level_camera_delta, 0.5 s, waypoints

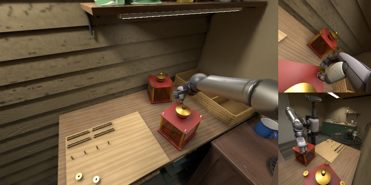R 208 439 493, 0 100 -2, -7 2 100, 17, tips 12 24 104, 20 53 105, 5 55 105, -8 34 54. Base. Camera 593, 0 61 79, 100 0 0

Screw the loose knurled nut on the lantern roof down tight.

R501499501501567499483t505522492i499490497m499488495r500500497 B500500500
